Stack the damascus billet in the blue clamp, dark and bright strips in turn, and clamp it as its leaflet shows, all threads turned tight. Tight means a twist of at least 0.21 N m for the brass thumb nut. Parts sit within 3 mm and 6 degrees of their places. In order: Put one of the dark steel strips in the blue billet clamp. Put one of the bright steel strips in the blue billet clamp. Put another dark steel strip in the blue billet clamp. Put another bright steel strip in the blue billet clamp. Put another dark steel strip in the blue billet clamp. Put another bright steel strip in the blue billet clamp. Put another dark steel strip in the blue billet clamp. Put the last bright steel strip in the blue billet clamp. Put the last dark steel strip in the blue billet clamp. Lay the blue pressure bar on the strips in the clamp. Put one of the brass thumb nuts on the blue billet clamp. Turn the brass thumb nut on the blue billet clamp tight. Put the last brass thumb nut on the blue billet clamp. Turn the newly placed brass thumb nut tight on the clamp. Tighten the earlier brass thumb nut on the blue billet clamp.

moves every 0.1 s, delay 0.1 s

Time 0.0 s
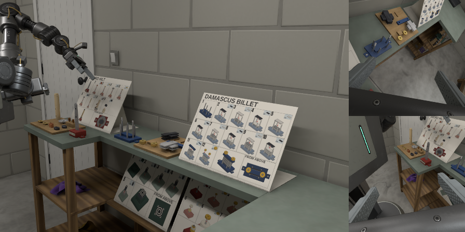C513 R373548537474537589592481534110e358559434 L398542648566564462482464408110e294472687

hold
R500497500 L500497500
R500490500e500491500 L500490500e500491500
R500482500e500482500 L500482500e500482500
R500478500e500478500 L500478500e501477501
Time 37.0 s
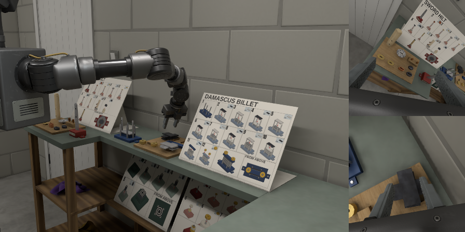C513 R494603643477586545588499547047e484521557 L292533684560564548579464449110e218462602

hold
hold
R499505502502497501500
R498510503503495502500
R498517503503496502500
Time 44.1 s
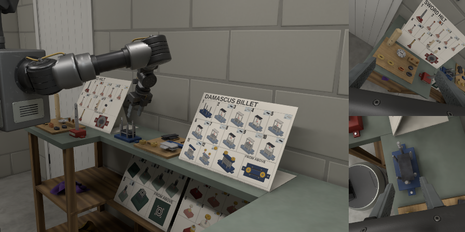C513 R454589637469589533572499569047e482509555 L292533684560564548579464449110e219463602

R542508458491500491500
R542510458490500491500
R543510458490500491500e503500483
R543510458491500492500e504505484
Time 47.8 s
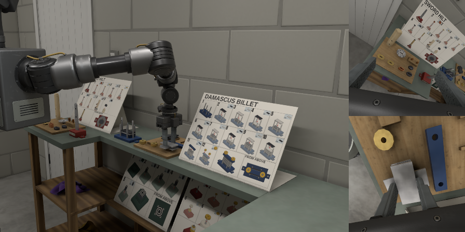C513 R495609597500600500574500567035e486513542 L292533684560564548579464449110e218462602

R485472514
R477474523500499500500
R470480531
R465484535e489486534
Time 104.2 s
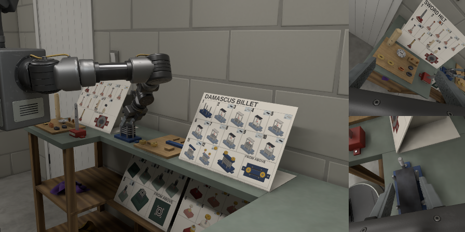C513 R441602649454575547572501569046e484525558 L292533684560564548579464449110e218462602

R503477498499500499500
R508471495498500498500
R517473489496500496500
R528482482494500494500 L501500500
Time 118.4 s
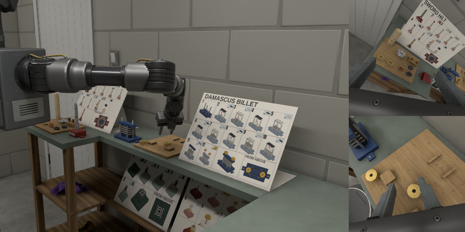C513 R491602613482578560596500528042e487528514 L292533684560564548579464449110e218462602

R505509501501515500500
R502509500500511500500
R500506500500507500500
hold
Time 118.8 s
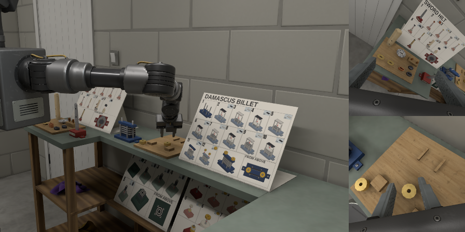C513 R493605614494578562600500509042e487530512 L292533684560564548579464449110e218462602

R500501499
hold
hold
R500502501500504500500
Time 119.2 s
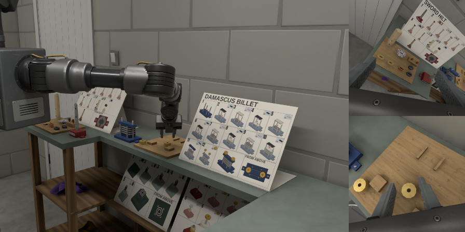C513 R493606613495578562600500508042e487530512 L292533684560564548579464449110e218462602

R500505501500509500500
R500507500501514499500
R500510499501516499500
R500514499500513500500e501503504
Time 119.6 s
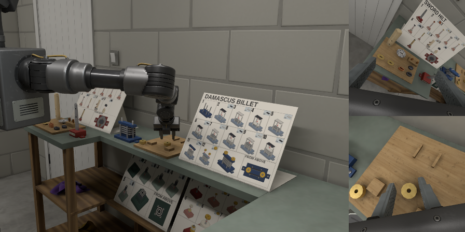C513 R493608614505578563600500493042e487531511 L292533684560564548579464449110e218462602

R501516500500508500500
R501513500500504500500
R500509499
hold
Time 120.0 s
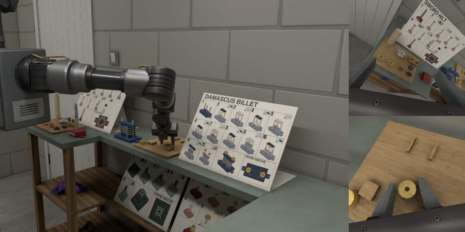C513 R493614613511578562598500482042e487533513 L292533684560564548579464449110e218462602

R500501499
R500500500
hold
R500500501500500500460
R500500500500500500460
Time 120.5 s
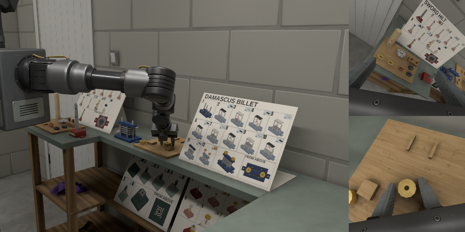C513 R493615613511578562598500482042e487534513 L292533684560564548579464449110e218462602

R500500500500500500460
R500500500500500500465
hold
hold
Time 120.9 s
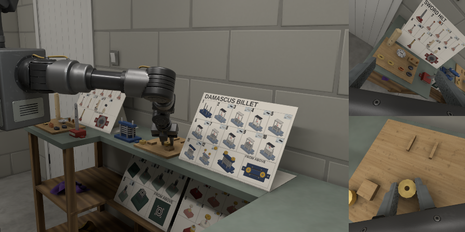C513 R493615613511578562598500482030e487534513 L292533684560564548579464449110e218462602

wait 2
R500495500500499500500
R499489500500497500500
R498478501500493500500
R495470503500489500500
R489463507500485500500
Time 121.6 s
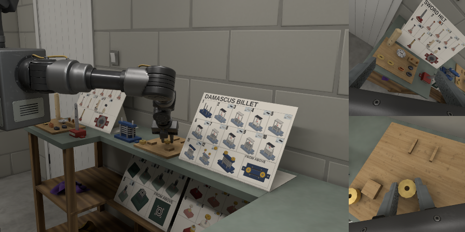C513 R493610613508578563599500487030e487532512 L292533684560564548579464449110e218462602

R482462511500482500500
R475464516500480500500
R470468519500479500500e502483519
R466476522499480500500
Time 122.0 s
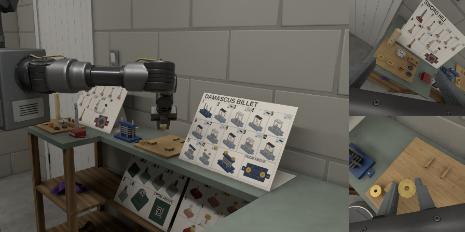C513 R486595617493577563599499512030e487527513 L292533684560564548579464449110e218462602

R463484524499480500500
R459492526500479500500
R459496527500480501500
R458497527500480501500
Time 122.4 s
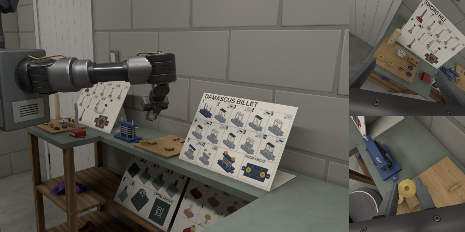C513 R470588627475578557591499540030e488522526 L292533684560564548579464449110e219463602

R460498526500481500500
R465502522500484500500e496495537
R472505518500487500500
R483506511501492500500
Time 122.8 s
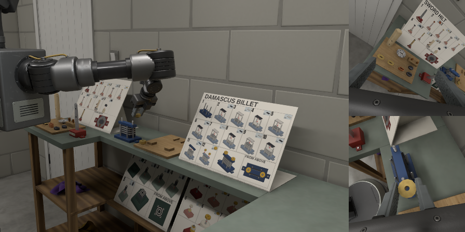C513 R454587638460578548577500563030e487520542 L292533684560564548579464449110e219462602

R492507504501496500500 L500500499
hold
hold
R500500500
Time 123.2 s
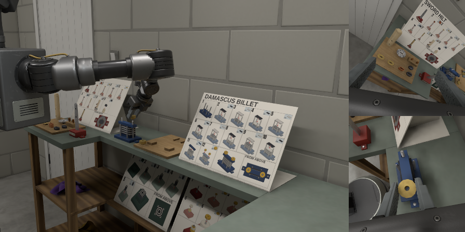C513 R449590641457578546572500569030e486521548 L292533684560564548579464449110e218462602

hold
hold
R500501500
R500502500
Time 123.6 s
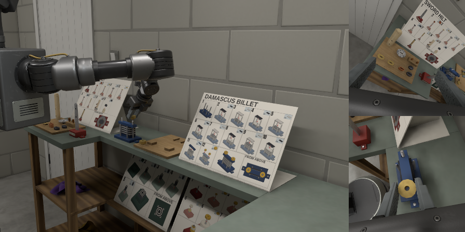C513 R449590641457578546572499569030e486521548 L292533684560564548579464449110e218462602

R500505500499500500500
R500506501
R501506500
R501504499
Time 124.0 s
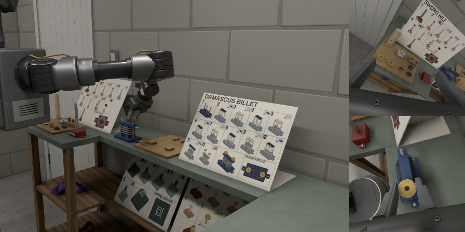C513 R449592641457578545572500569030e486522549 L292533684560564548579464449110e218462602

R500503500
hold
hold
hold
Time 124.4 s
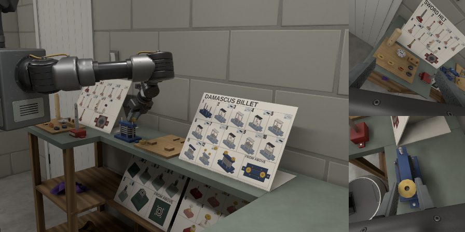C513 R449593641457578545572500569030e486522549 L292533684560564548579464449110e218462602

R500503500
R500507500
R500508500500500501500
R500506500
R500503500
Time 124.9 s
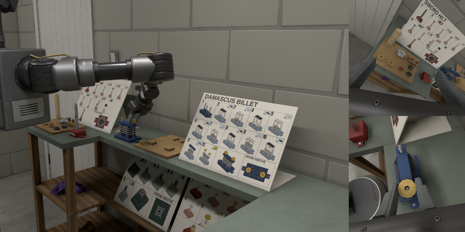C513 R449596641456578545572501569030e486524549 L292533684560564548579464449110e218462602

hold
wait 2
R500501501500500500511
hold
hold
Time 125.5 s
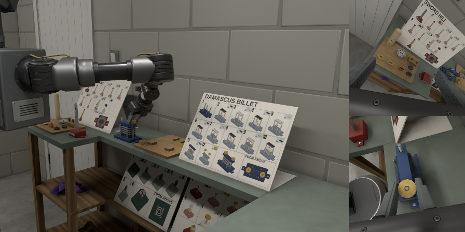C513 R449596641456578545572501569030e486524549 L292533684560564548579464449110e218462602

hold
R500500500
hold
hold
